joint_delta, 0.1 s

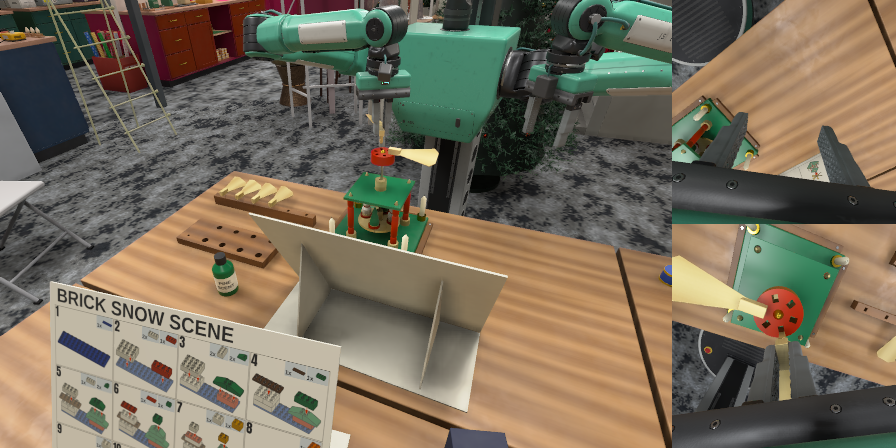R joints 107 22 -85 106 -72 96 48, 484 -16 289, 0 0 -100, 61 -79 0, 11. L joints 123 68 -95 126 115 -103 23, 412 311 312, 0 0 -100, 61 80 0, 70. Torso joints 520. Base. Camera 1243 337 606, -69 -44 -57, -52 85 -3

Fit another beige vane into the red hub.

R496501498504496497502489 B500500500
